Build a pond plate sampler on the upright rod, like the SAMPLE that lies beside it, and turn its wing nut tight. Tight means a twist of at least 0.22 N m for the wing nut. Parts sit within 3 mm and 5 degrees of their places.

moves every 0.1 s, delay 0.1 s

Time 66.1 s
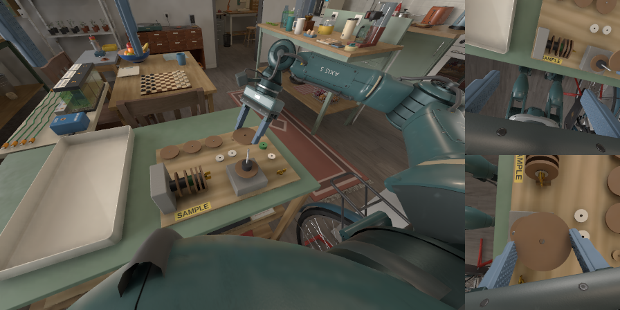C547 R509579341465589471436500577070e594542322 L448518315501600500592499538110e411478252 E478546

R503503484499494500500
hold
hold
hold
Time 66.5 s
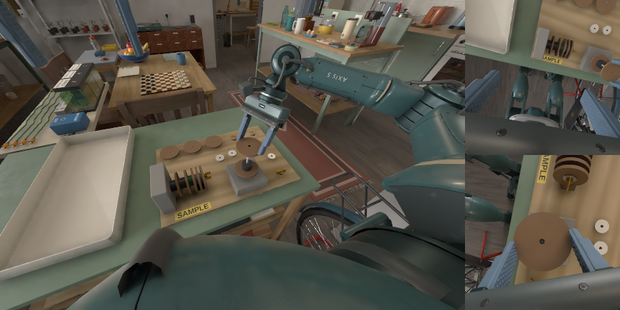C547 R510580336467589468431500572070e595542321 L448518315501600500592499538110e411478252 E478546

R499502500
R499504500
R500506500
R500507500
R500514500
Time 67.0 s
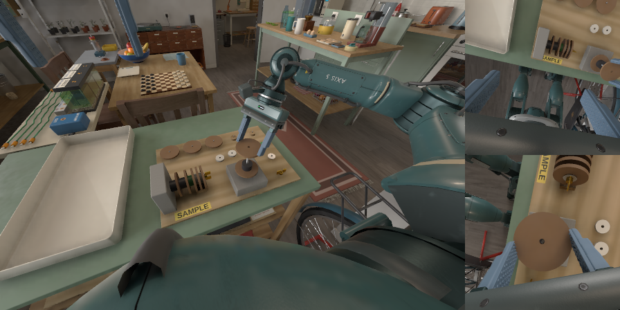C547 R510581335467589468431500572070e595543321 L448518315501600500592499538110e411478252 E478546

R500522500
R500528500
R500530500
R500525500
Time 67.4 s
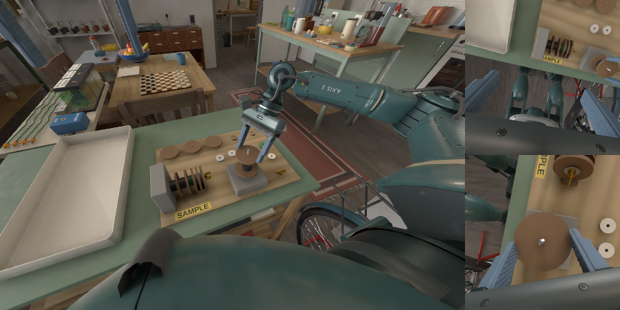C547 R510589335467589468431500572070e595545321 L448518315501600500592499538110e411478252 E478546

R500517500500500500516
R500508500
hold
hold
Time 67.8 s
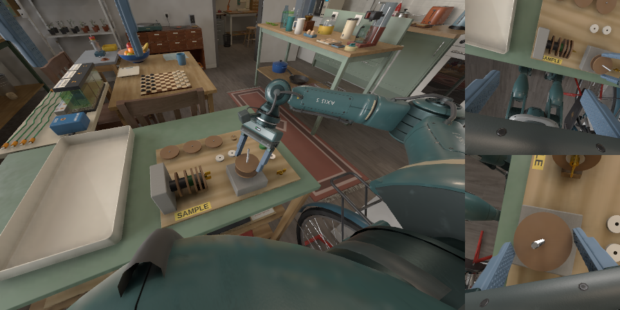C547 R510597335467589468431500572085e595548320 L448518315501600500592499538110e411478252 E478546

hold
hold
R500489500
R501479502
R505479510
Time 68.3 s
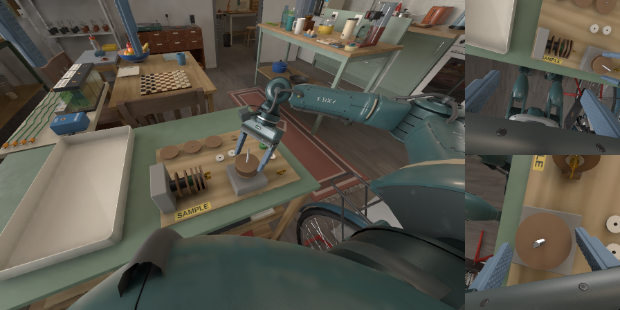C547 R510594335467589468431500572086e595548320 L448518315501600500592499538110e411478252 E478546

R510488521500500500494
R516500533e498496502
R520510540500500500481
R521516543500500500500
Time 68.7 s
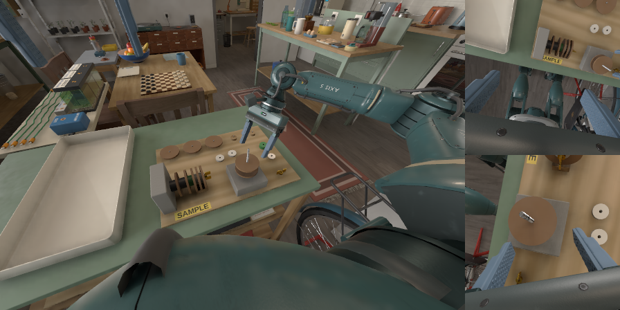C547 R516591348467589469431500572071e595545321 L448518315501600500592499538110e411478252 E478546

R521519542500500500480
R521521542500500500500
R521522541500500500488
R519523538
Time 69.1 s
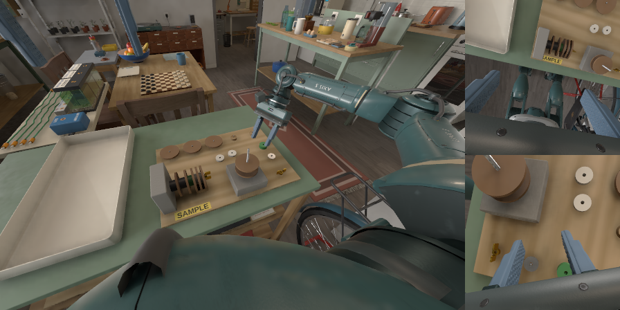C547 R524599364467589468431500572047e591547323 L448518315501600500592499538110e411478252 E478546

R517523534
R512521525
R507517515
R503509507
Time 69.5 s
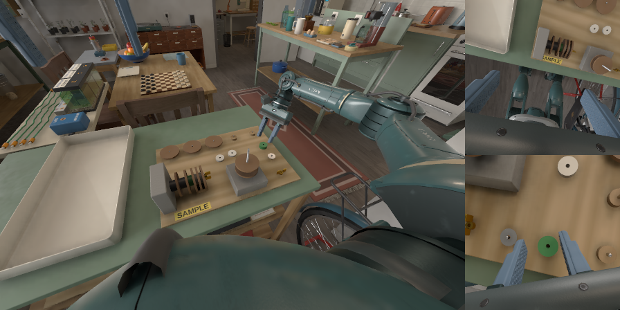C547 R530608376467589468430500572044e583551327 L448518315501600500592499538110e411478252 E478546

R501503502
hold
hold
R500505500
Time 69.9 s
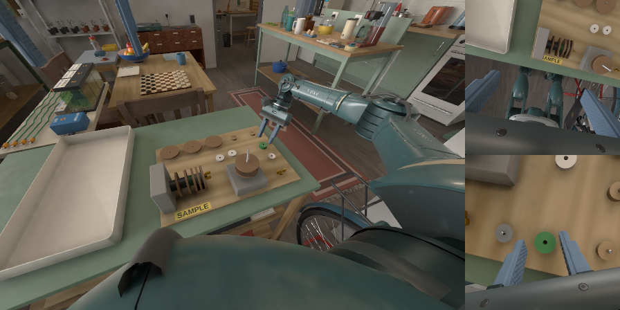C547 R531609377467589469431500572044e582551328 L448518315501600500592499538110e411478252 E478546

R499511500
R499515500
R499516500500500500494
R500513500
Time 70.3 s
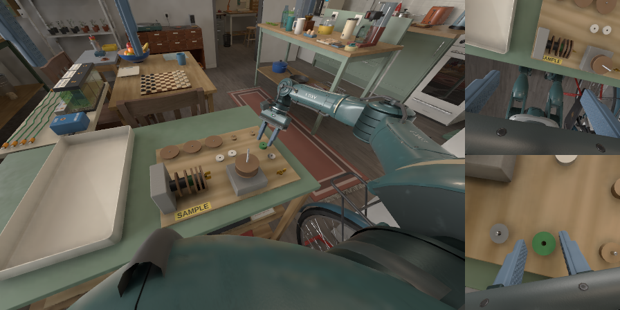C547 R531614377468589469431500572044e581553328 L448518315501600500592499538110e411478252 E478546

R500510500
R500505500
hold
hold
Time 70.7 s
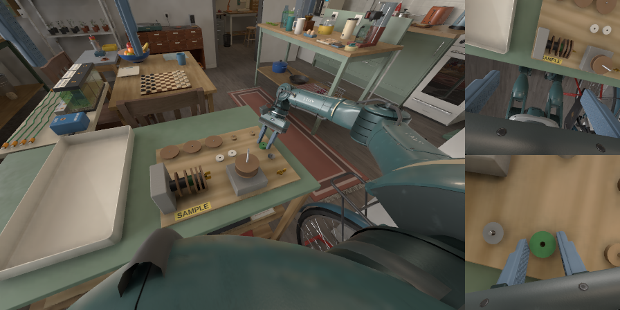C547 R531617377468589469430500572038e580555328 L448518315501600500592499538110e411478252 E478546

R500500500500500500488
hold
hold
hold
hold
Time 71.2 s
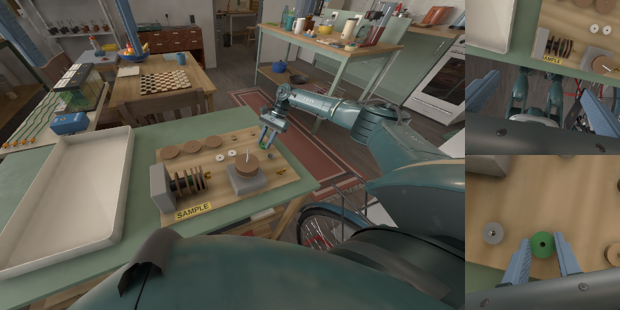C547 R531617377468589469430500572031e580555328 L448518315501600500592499538110e411478252 E478546

R500500500500500500494
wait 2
R500488499
R499475497
R494462489
R490457479
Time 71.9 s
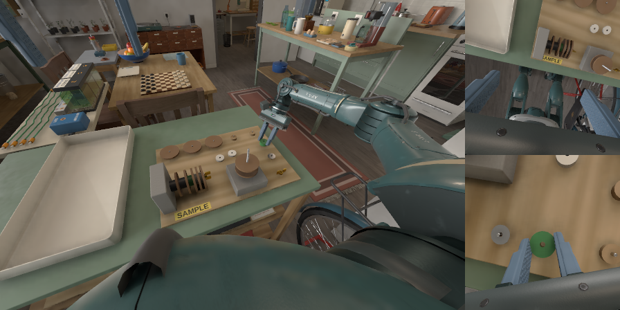C547 R529608375468589469431500572031e584551327 L448518315501600500592499538110e411478252 E478546

R487456472e520481492
R485458469
R483461466
R481464463
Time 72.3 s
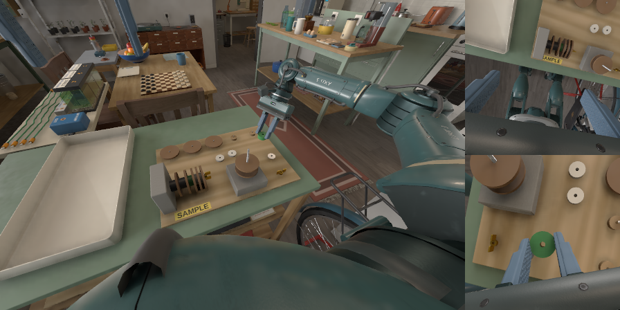C547 R524593364467589469431500572031e590546325 L448518315501600500592499538110e411478252 E478546

R480468461500500500500
R480471459
R479478458
R480486460
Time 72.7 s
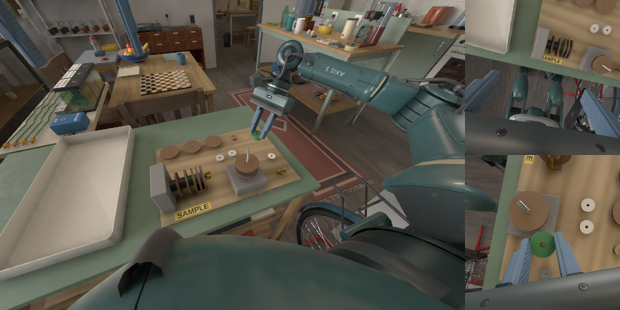C547 R515579345467589469431500572031e594541322 L448518315501600500592499538110e411478252 E478546

R483495468
R488501477
R494503488
hold
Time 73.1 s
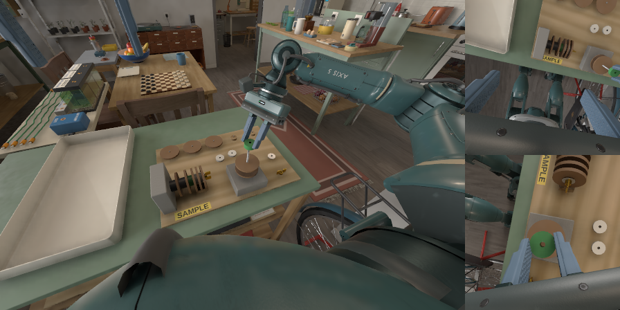C547 R509578335467589468431500572031e595541322 L448518315501600500592499538110e411478252 E478546

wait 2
R500500500
R500501500
R500503500
R500505500
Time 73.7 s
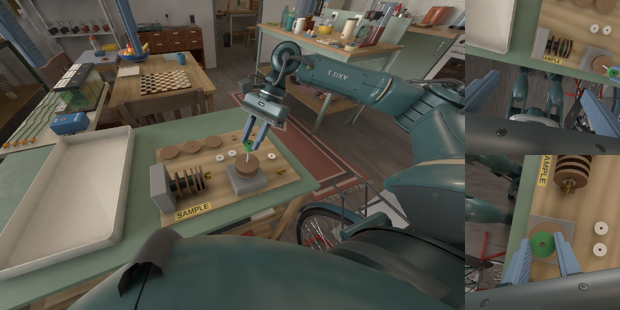C547 R509578335467589468431500572031e595542322 L448518315501600500592499538110e411478252 E478546

R500505500
R500509500
R499516500
R499523500
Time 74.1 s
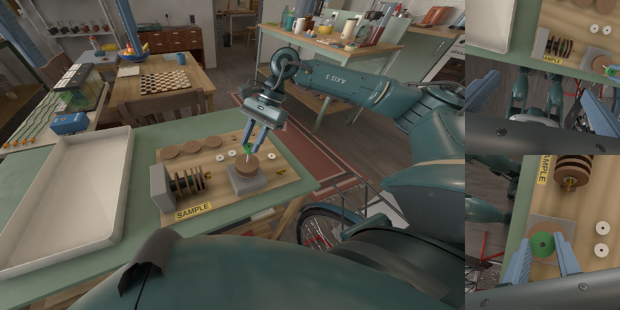C547 R509581335467589468431500572031e595542322 L448518315501600500592499538110e411478252 E478546

R500527500
R500525500
R500519500
R500511500500500500513e500500500
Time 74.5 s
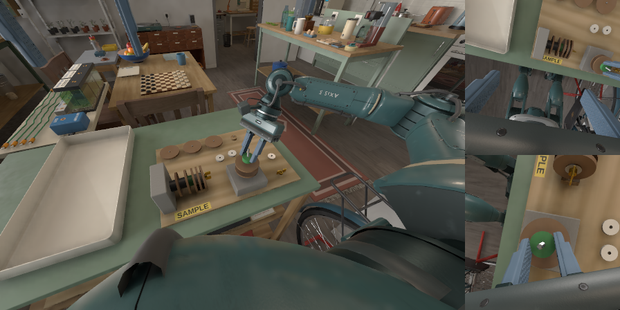C547 R509592335467589468431500572031e595546321 L448518315501600500592499538110e411478252 E478546

R500505500
hold
hold
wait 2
R500487500500503500500
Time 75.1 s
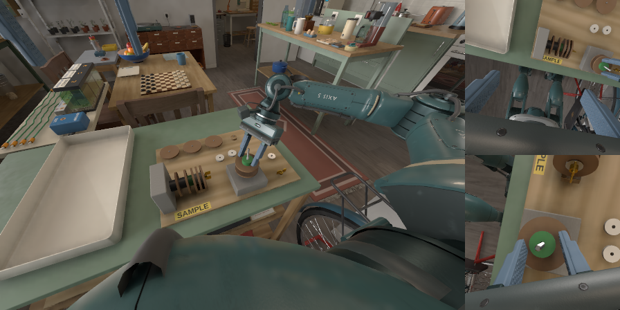C547 R509593335467589468430500572044e595546321 L448518315501600500592499538110e411478252 E478546

R500473501500506500500
R498458503501510500500
R494453508500512500500
R485459521500513500500
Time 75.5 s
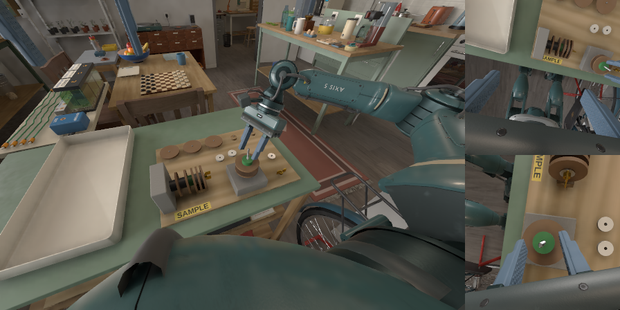C547 R509584335465589471437500577044e596543321 L448518315501600500592499538110e411478252 E478546

R475473535500513500500
R469489544500513500500
R468502546500514500506e466495519
R468512546500514500500
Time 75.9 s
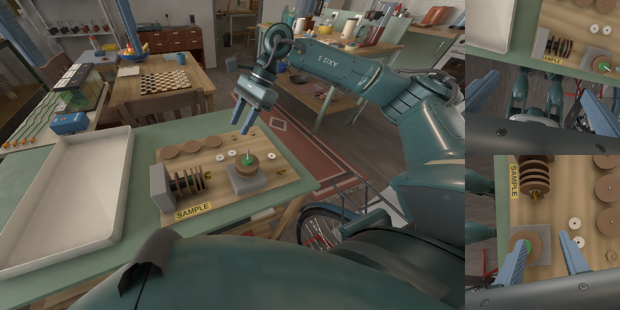C547 R500571348460589478452500588044e587539327 L448518315501600500592499538110e411478252 E478546

R469519545500514500516
R470528543500514500500
R473534540500514501519
R476540535501514501500
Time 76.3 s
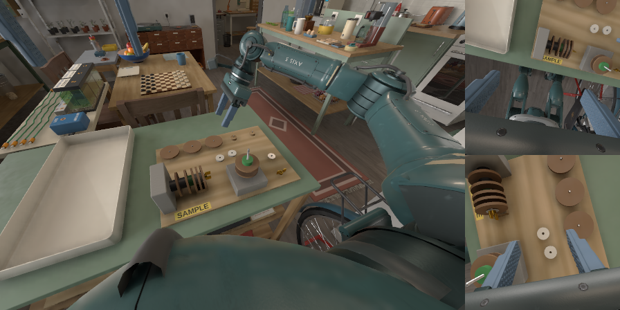C547 R486580369457589487473501596069e569542334 L448518315501600500592499538110e411478252 E478546

R480545530501514500512
R485549523501513500500
R490549517501513500500
R494541510501511500500
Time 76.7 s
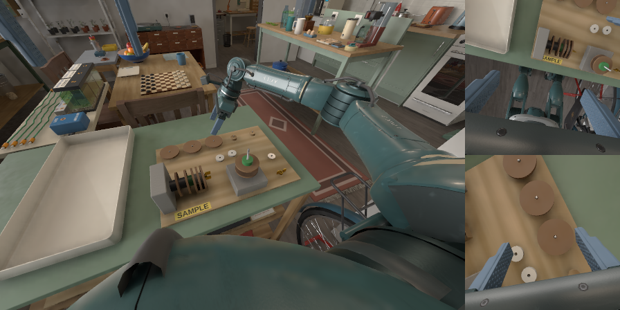C547 R479596379455589495489501599085e561547335 L448518315501600500592499538110e411478252 E478546

R498530505500508500500
R500516502500505500500
R500506500
hold
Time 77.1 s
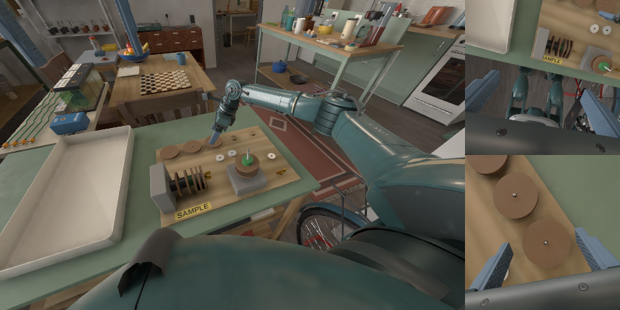C547 R477609382455589501502501600085e559553334 L448518315501600500592499538110e411478252 E478546

hold
R502504501
R503509502
R503514502
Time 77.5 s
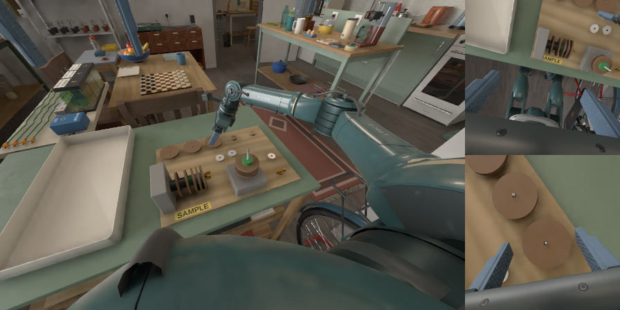C547 R477609382455589501502500600085e560553334 L448518315501600500592499538110e411478252 E478546

R501516500500499500491
R501514500
R500510500
R500505500
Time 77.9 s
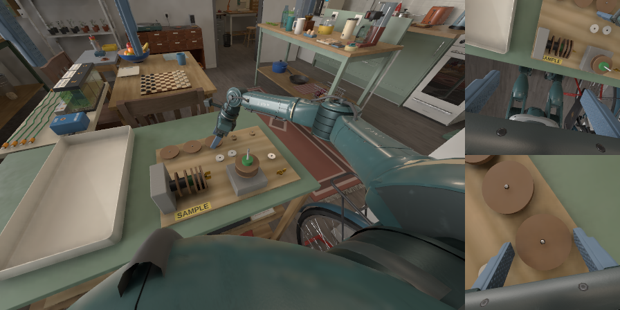C547 R478615382455589500501500600076e559556333 L448518315501600500592499538110e411478252 E478546

hold
hold
R500500500500501500489
hold
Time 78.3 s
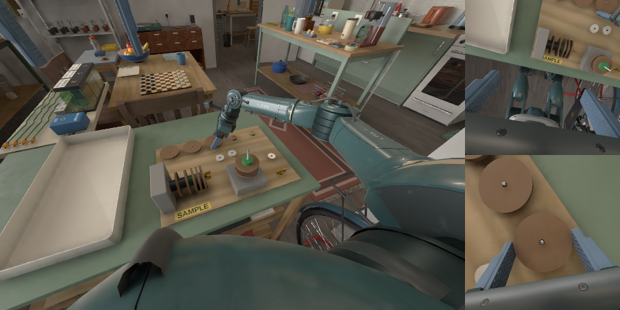C547 R478616382455589500501500600076e559556333 L448518315501600500592499538110e411478252 E478546

hold
hold
R500500500500500500494
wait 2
R501488500500496500500
R501475498500493500500
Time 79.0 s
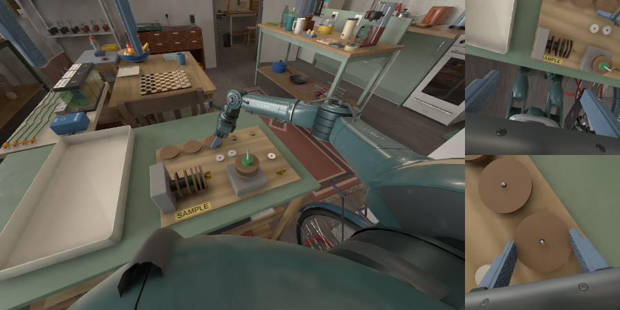C547 R478615382455589500500500600070e559556333 L448518315501600500592499538110e411478252 E478546

R504461494500489500500
R507455487500486500500
R513453481500485500500
R517456474500484500500
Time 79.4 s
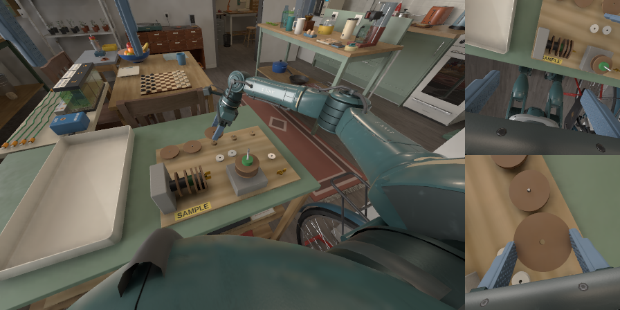C547 R480600379455589493485500599070e561550334 L448518315501600500592499538110e411478252 E478546

R521461469500484500500
R524466465500484500500e530484493
R526472461499485500500
R528478458499484500500
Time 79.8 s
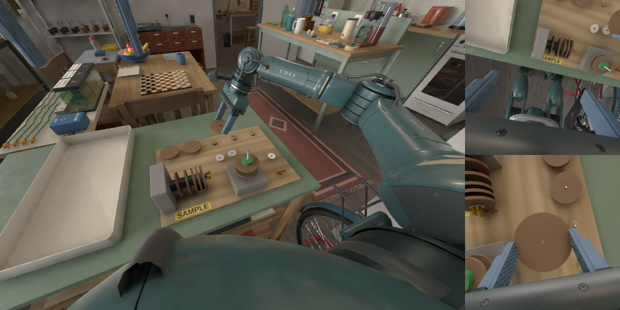C547 R491583363458589483461499592070e575542332 L448518315501600500592499538110e411478252 E478546

R530485457499484500500
R531491456500484499500
R530497457500484499500
R527501459499485500500
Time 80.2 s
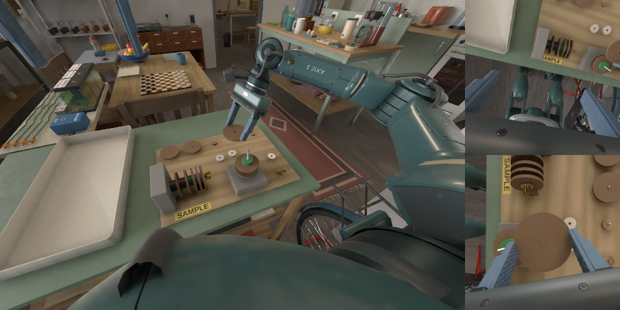C547 R501578348463589475444499583070e585541327 L448518315501600500592499538110e411478252 E478546

R522505468499488500500
R515505478499491500500
R508503488
R502501496499498500500
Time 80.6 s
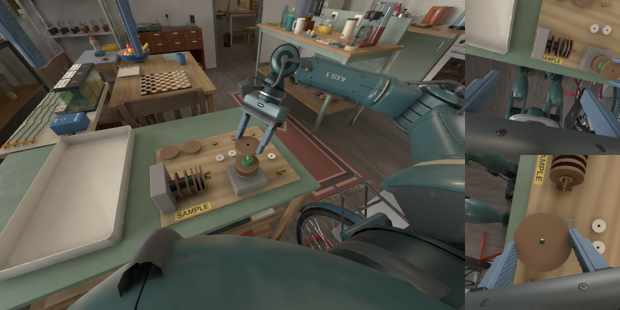C547 R510580335467589469431500572070e595542321 L448518315501600500592499538110e411478252 E478546

hold
hold
R500502500
R501504500
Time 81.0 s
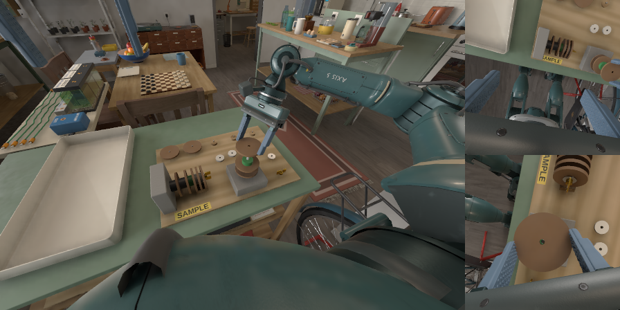C547 R510580335467589468431500572070e595542322 L448518315501600500592499538110e411478252 E478546

R501505500
R500505500
R499508500
R500513500
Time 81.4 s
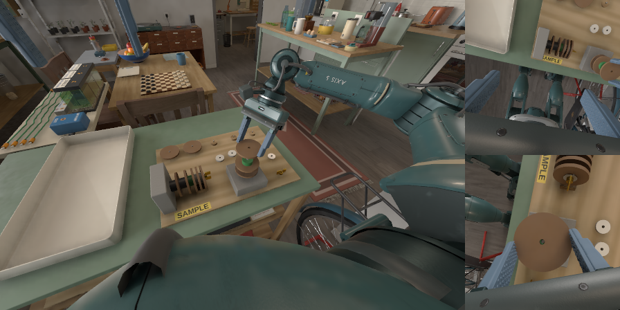C547 R510582335467589468431500572070e595543321 L448518315501600500592499538110e411478252 E478546

R500519500
R500522500
R500519500
R500513500500500500516
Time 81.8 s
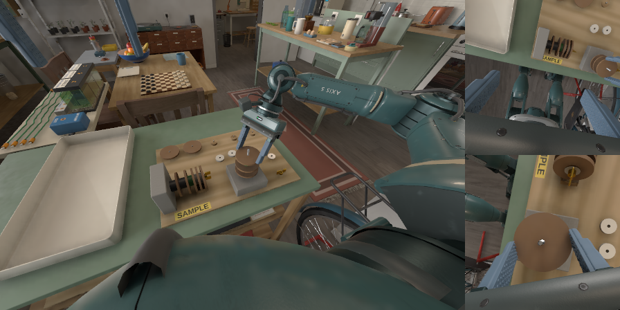C547 R510590335467589468431500572070e595545321 L448518315501600500592499538110e411478252 E478546

R500506500e500499500
Re499496501
hold
R500500500
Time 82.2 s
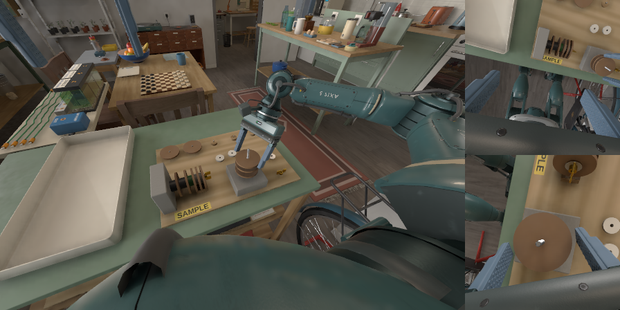C547 R510592335467589468430500572086e595546321 L448518315501600500592499538110e411478252 E478546

hold
hold
R500489500
R499476502
R496468511
